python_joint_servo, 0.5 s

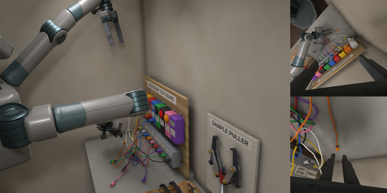R joints 93 17 -116 113 -148 56 -91, 639 71 945, 59 37 -71, -55 84 -1, 23. L joints 137 -16 135 26 57 111 127, 698 90 1486, 13 -19 -97, 82 57 0, 128. Torso joints 752. Base. Camera -49 -1100 1572, 59 76 -28, 78 -62 -6
right.servo_j([1.617, 0.291, -2.017, 1.972, -2.581, 0.980, -1.580])
right.gripper.move(0.023)
left.servo_j([2.395, -0.278, 2.365, 0.459, 0.997, 1.938, 2.211])
left.gripper.move(0.128)
torso.move(0.752)
base.move(0.000, 0.000, 0.000)

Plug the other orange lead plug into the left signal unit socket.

right.servo_j([1.569, 0.289, -2.059, 1.802, -2.605, 0.741, -1.721])
left.servo_j([2.397, -0.279, 2.365, 0.463, 0.997, 1.937, 2.209])
